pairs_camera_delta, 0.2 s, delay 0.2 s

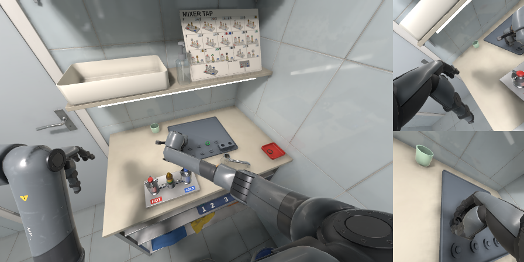R -96 102 847, -1 71 70, 17 -69 70, 21, tips 17 27 123, 25 64 125, 6 65 124, -14 43 57. L -368 131 461, 0 73 68, 26 65 -71, 96, tips 17 13 122, 29 -106 123, 6 -107 125, -18 -107 121. Base. Camera 681, 0 -73 -68

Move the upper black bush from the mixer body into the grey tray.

R: position x=+0 y=+5 z=+5 rotation rx=+0.0 ry=+0.7 rz=+0.0 grip=-15 thumb thumb_x=+3 thumb_y=+15 thumb_z=-4 index index_x=-1 index_y=-8 index_z=-3 middle middle_x=+0 middle_y=-6 middle_z=-2 ring ring_x=+0 ring_y=+0 ring_z=+0 | L: position x=+0 y=+0 z=+0 | base forward=+0 left=+0 turn_left=+0.0
